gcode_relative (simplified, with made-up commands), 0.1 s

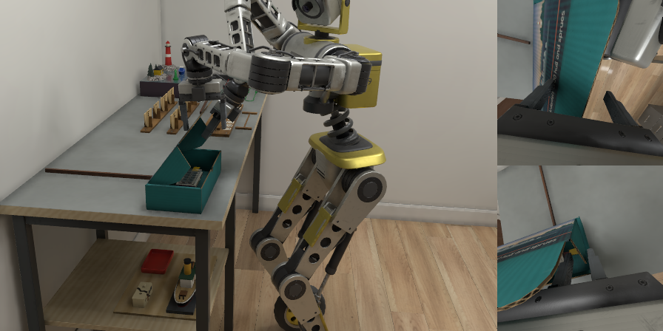R 373 -30 909, 49 -20 -85, -47 -88 -7, 28. L 407 87 971, -9 4 -100, -91 39 10, 94. Base. Camera 711 1482 1405, -28 -89 -36, -96 29 3

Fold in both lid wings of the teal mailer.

T1 G91 G1 X-3.7 Y1.9 Z6.0
T2 G91 G1 X0.0 Y0.0 Z0.0 A0.0 B0.0 C0.0 S93.7
